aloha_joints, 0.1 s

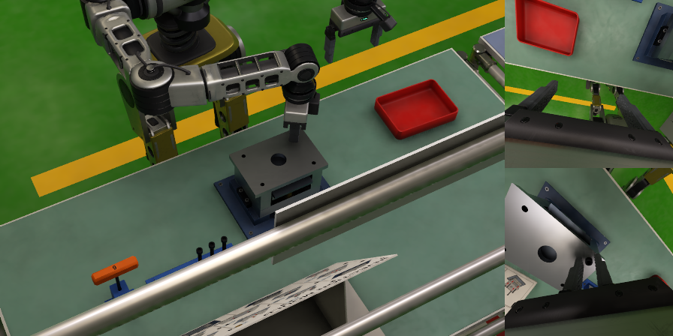R joints 96 11 -89 82 -84 93 -158, 456 5 1069, 0 0 -100, -76 66 0, 22. L joints 125 56 -108 117 -68 91 -128, 370 221 1134, 0 0 -100, -11 -99 0, 110. Torso joints 476. Base. Camera 1295 -699 2374, -49 35 -80, 56 83 2
[2.177, 0.974, -1.890, 2.048, -1.190, 1.589, -2.231, 1.00, 1.675, 0.197, -1.553, 1.436, -1.473, 1.621, -2.755, 0.20, 0.476, 0.000, 0.000, 0.000]

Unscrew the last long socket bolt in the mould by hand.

[2.177, 0.974, -1.890, 2.048, -1.190, 1.589, -2.231, 1.00, 1.682, 0.197, -1.562, 1.436, -1.466, 1.614, -2.328, 0.24, 0.476, 0.000, 0.000, 0.000]
